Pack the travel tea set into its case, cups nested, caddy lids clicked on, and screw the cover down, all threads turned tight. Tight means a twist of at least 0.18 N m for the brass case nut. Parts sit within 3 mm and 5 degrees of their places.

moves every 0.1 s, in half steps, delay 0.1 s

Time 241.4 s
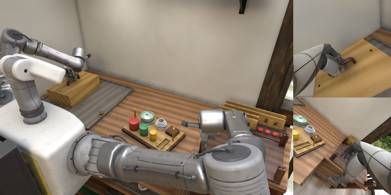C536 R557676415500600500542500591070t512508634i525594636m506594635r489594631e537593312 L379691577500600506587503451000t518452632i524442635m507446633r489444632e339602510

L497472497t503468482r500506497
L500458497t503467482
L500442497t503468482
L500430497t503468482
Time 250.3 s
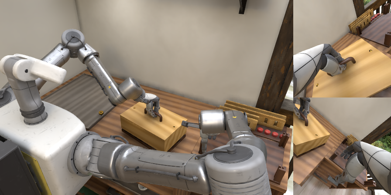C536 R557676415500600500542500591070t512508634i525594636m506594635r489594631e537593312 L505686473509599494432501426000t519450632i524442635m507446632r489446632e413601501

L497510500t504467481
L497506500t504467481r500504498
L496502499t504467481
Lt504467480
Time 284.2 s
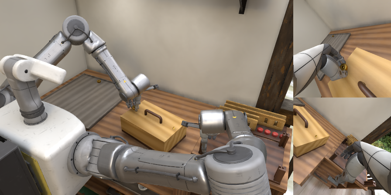C536 R557676415500600500542500591070t512508634i525594636m506594635r489594631e537593312 L481688494500600500545500411023t515469634i525430635m507430635r489433631e426579477

L496498499501502499500t501484496
L497498500501532499500t501485496
L499498501500572500500t501485496
L497498500500596500500t501485496i499509498
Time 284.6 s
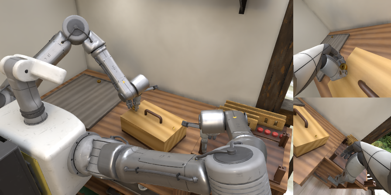C536 R557676415500600500542500591070t512508634i525594636m506594635r489594631e537593312 L481688494500600500538500407020t516467634i525431635m507431635r489436631e425578478

L496498502499600499500t501485496e433486547
L497498500499602499500t501485496
L497498500499602499500t501484496
L497498500499602499500t501484495e408522567
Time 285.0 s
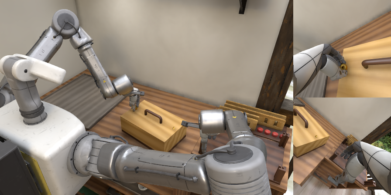C536 R557676415500600500542500591070t512508634i525594636m506594635r489594631e537593312 L481688494499600500469500405020t516468634i525432635m507431635r489436631e412575487

L497498500499602499500t501484495
L497498500500602497500t501484495e419530553
L499498501500602497500t501485495
L500498500499602499500t501484495
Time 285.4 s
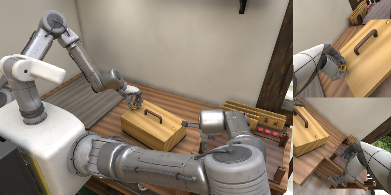C536 R557676415500600500542500591070t512508634i525594636m506594635r489594631e537593312 L481688494499600501413500450020t516468634i525432635m507431635r489436631e394579499

L500498500497602500500t501484495
L500498500499602499500t501484496
L500498500499602499500t501484496
L500498500497602500500t501484495e543532505
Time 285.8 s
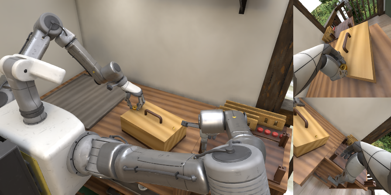C536 R557676415500600500542500591070t512508634i525594636m506594635r489594631e537593312 L481688494500600501402499521020t515468634i525433635m507432635r489436631e390582502

L501496499497602500500t501483495i498506498e547550512
L501496499499602499500t501483495e542576523
L500498500500600500500t501483495i499506498m500503499e547584520
L500498500499568501500t501483495
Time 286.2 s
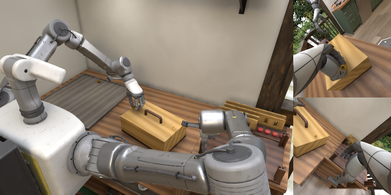C536 R557676415500600500542500591070t512508634i525594636m506594635r489594631e537593312 L481688494501600500441500581020t515469634i524433635m507432635r489436631e397592505

L501498499499530501500t501483495
Lt501484495
Lt501484495
Lt501486496i499506498m500503499
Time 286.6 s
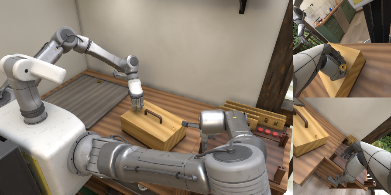C536 R557676415500600500542500591070t512508634i525594636m506594635r489594631e537593312 L481688494500600500469500595020t516468634i525432635m507431635r489436631e402598506

Lt500494499i499503500m500501500
L501498496500498500500t500501500i500499500m500499500
L501498496500468500500r500499500
L500498497500428500500m500499500r500498500
L496496499500404497500t500499500i500499500m500499500r500498500
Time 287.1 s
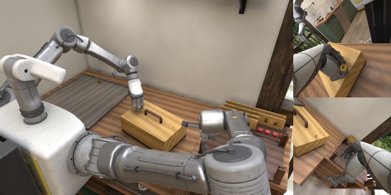C536 R557676415500600500542500591070t512508634i525594636m506594635r489594631e537593312 L481689494499600500461500592024t515471634i525431635m507431635r489436631e401598506

L496496499500398497500t500500499i500497500m500497500r500497500
L497496497500398497500t500501499i500497500m500497500r500497500
L499498499500398500500
L499498499500398500500
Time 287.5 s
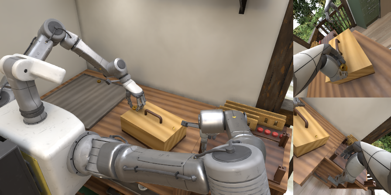C536 R556676415500600500542500591070t512508634i525594636m506594635r489594631e537593312 L481688494500600500411500545028t515472634i525429635m507428635r489432631e389589506

L499498499501398499500i500499500m500499500r500496500
L497498500501398499500t500500501r500495500
L499498501501398499500i500499500e553468459
L499498501503398500500i500499500e549498478
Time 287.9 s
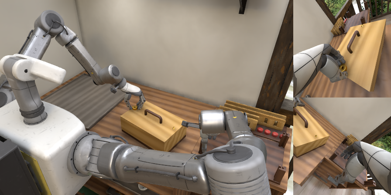C536 R557676415500600500542500591070t512508634i525594636m506594635r489594631e537593312 L481688494500600499403500474029t515473633i525427635m507427635r489428631e393577498

L494500500501398501500e549518492
L493502499503398503500
L496500499503398503500
L498498496503398503500
